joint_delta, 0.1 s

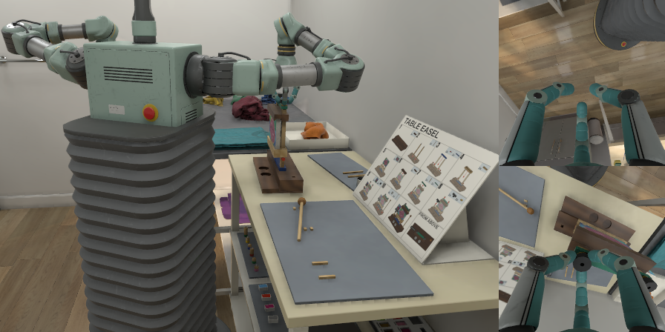R joints 88 61 -61 122 -137 150 164, 380 -312 304, 0 0 -100, 95 30 0, 23, tips 0 -18 147, 17 10 146, -18 10 147. L joints 133 75 -116 133 147 -116 140, 318 349 282, 0 0 -100, -71 -71 0, 29, tips 0 22 147, 19 -11 147, -20 -11 147. Torso joints 392. Base. Camera -1034 -664 571, 89 30 -33, 32 -95 2

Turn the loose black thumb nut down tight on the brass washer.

R491498512501489512557485t500514494i483490490m516490491 L500500500500500500500501t500500500i500500500m500500500 B500500500
